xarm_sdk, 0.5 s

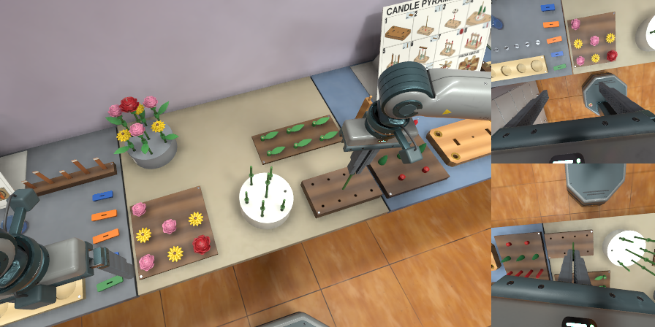R 534 -239 183, -1 -1 -100, 22 98 -1, 5. L 442 353 245, 0 0 -100, 0 -100 0, 128. Base. Camera 298 90 793, 47 -12 -88, -29 -96 -2
right.set_servo_cartesian([533.6, -238.7, 182.7, -179.6, -0.3, 167.3])
right.set_gripper_position(30)
left.set_servo_cartesian([442.1, 353.0, 245.2, -180.0, 0.0, 0.1])
left.set_gripper_position(850)
base.move(0.0, 0.0, 0.0)

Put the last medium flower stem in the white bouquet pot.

right.set_servo_cartesian([582.2, -103.6, 200.7, -178.7, 0.2, 164.8])
right.set_gripper_position(0)
left.set_servo_cartesian([442.4, 354.3, 244.5, -180.1, 0.1, 0.1])
